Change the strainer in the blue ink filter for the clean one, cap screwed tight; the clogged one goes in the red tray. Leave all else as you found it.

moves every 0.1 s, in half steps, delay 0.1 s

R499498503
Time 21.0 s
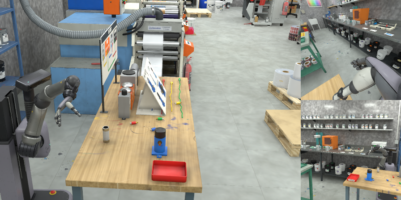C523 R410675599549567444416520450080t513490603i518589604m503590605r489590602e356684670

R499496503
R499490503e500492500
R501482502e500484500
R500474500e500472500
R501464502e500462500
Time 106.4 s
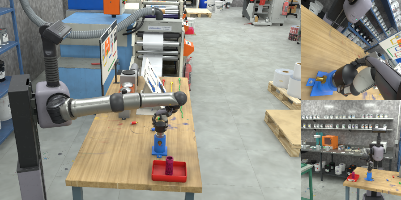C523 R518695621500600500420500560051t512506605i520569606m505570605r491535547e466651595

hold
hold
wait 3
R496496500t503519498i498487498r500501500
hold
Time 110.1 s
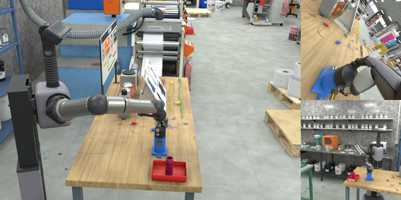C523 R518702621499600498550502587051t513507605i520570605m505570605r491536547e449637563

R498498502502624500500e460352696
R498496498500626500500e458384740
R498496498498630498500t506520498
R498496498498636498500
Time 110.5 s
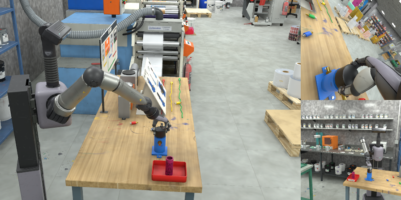C523 R518703621498600500594501533050t509506604i520569605m505570605r491536547e442614588

R498496498498640498500e466520722
R496498500498642498500e482544666
R496498502498642500500e508552602
R496498504498642500500e534552544
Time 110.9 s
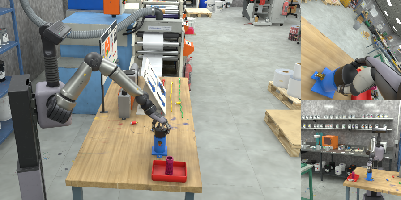C523 R518702620499600501591501458051t513506605i520570605m505570605r491536547e437613625

R496498502498642500500e560554504
R496498500498644500500
R496498500498644500500e576582494
R496498502500644500500
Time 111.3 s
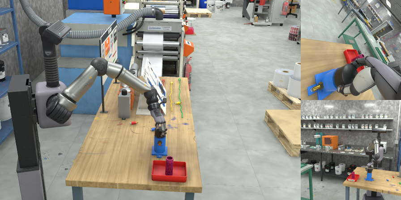C523 R518702620500600500533500406051t513506605i520569605m505570605r491536547e444621630

R496498502500642500500
R494498502500642502500
R494498502500632502500
R494498502500594502500
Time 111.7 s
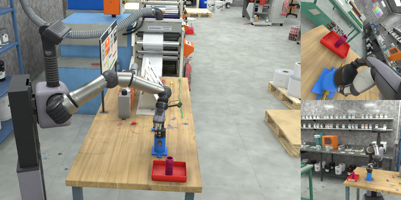C523 R518702621501600500455500411051t512506605i520569605m505570605r491536547e456638628

hold
hold
R496496500
Rt501520498
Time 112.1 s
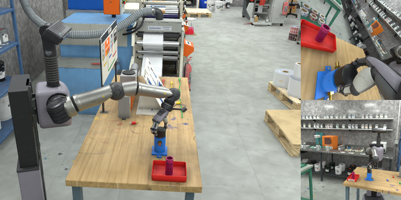C523 R517703621500600499423500436051t513506605i520569605m505570605r491536547e462649623

hold
Rt501519498
Rt500509500i499494500m500497500
R498498502t501500500i500501500m500501500
R500498502t500498500i500502500m500502500
R500498502500498500500t500498500i500503500m500503500
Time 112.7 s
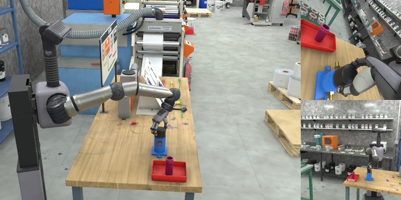C523 R517702621500600500423500436052t513505605i520570605m505570605r491536547e463649623

R500498502500470500500t500497500i500503500m500504500
R498498502500426500500t500495500i500506500m500506500r500499502
R498496504500386500500t500497500r500499504
R494496502500364500500t500499500r500499504
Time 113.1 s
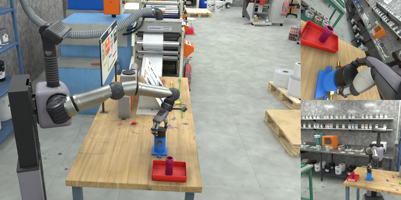C523 R518703621500600500432500426060t513502605i520574605m505575605r491536547e461646625

R494496500500356500500r500499505e422380518
R496496500500354500500r500499504
R496496502500352500500r500499504e430398474
R496498504500354498500
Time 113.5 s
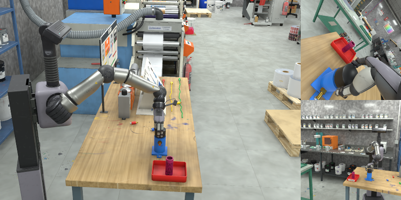C523 R518703620499600500503500400064t513500605i520578605m505578605r492534553e449627630

R496498506500354498500
R496498506502354500500
R496498504502354500500
R496498502502356500500
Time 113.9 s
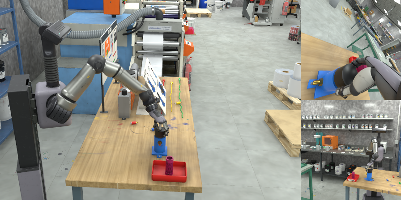C523 R518702621499600499576500435064t513501605i520578605m505578605r492534555e440614623

R496500502502362498500
R498500502502370498500e528522286
R500498502502378498500e532566262
R502498500502384498500e534612266
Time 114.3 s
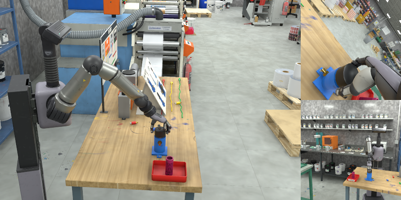C523 R517703621499600499600501508064t513501605i520578605m505578605r492534555e441610599

R502496498502388498500
R502496496502386500500
R502496492500378500500
R502498490500368500500
